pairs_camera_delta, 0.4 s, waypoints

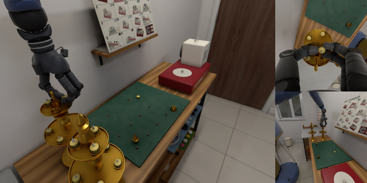R -255 27 523, 7 82 56, 95 12 -28, 9, tips 0 -18 158, 15 14 160, -15 13 160. Base. Camera 1373, -5 -82 -57

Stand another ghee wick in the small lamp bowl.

position x=+0 y=+0 z=+1 grip=+4 thumb thumb_x=+0 thumb_y=-3 thumb_z=+0 index index_x=+0 index_y=+3 index_z=+0 middle middle_x=+0 middle_y=+3 middle_z=+0 | base forward=+0 left=+0 turn_left=+0.0
